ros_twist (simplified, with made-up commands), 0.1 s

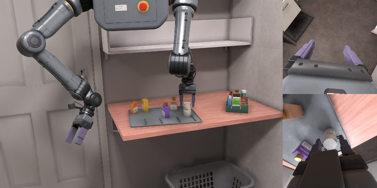R 243 -275 74, 0 1 -100, -20 -98 -1, 59. L -204 271 53, -59 33 -74, 70 67 -26, 94. Base. Camera -1241 -125 536, 96 8 -25, 7 -100 -4

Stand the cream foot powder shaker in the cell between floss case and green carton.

right_twist: {linear: {x: 0.000, y: 0.000, z: 0.000}, angular: {x: 0.00, y: 0.00, z: 0.00}}
right_gripper: {position: 0.040}
left_twist: {linear: {x: 0.000, y: 0.000, z: 0.000}, angular: {x: 0.00, y: 0.00, z: 0.00}}
left_gripper: {position: 0.094}
cmd_vel: {linear: {x: 0.000, y: 0.000}, angular: {z: 0.00}}
